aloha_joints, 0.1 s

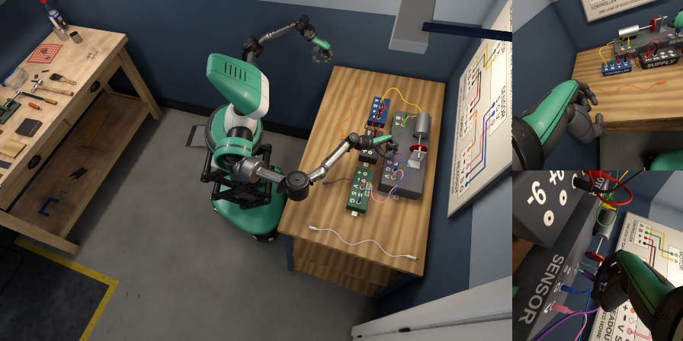R joints 106 29 -98 83 22 -49 8, 758 -96 143, 77 -51 -38, 56 83 3, 0, tips 18 38 106, 20 54 108, 6 45 62, -10 43 56, -22 42 51. L joints 131 101 -86 116 102 -83 29, 420 388 229, 0 -34 -94, -100 -8 3, 9, tips 17 -30 107, 18 -64 108, 6 -43 75, -10 -40 66, -22 -39 60. Torso joints 181. Base. Camera 367 -881 1347, -16 48 -86, 99 12 -11
[2.289, 1.764, -1.494, 2.019, 1.781, -1.440, 0.511, 0.09, 0.017, -0.030, 0.107, 0.018, -0.064, 0.108, 0.006, -0.043, 0.075, -0.010, -0.040, 0.066, -0.022, -0.039, 0.060, 1.856, 0.500, -1.719, 1.454, 0.383, -0.848, 0.144, 0.00, 0.018, 0.038, 0.106, 0.020, 0.054, 0.108, 0.006, 0.045, 0.062, -0.010, 0.043, 0.056, -0.022, 0.042, 0.051, 0.181, 0.000, 0.000, 0.000]

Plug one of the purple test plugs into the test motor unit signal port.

[2.289, 1.764, -1.494, 2.020, 1.781, -1.441, 0.511, 0.09, 0.017, -0.030, 0.107, 0.018, -0.064, 0.108, 0.006, -0.044, 0.075, -0.010, -0.040, 0.066, -0.021, -0.039, 0.060, 1.831, 0.466, -1.717, 1.350, 0.369, -0.772, 0.129, 0.00, 0.018, 0.042, 0.104, 0.020, 0.049, 0.105, 0.006, 0.045, 0.062, -0.010, 0.043, 0.056, -0.022, 0.042, 0.051, 0.181, 0.000, 0.000, 0.000]
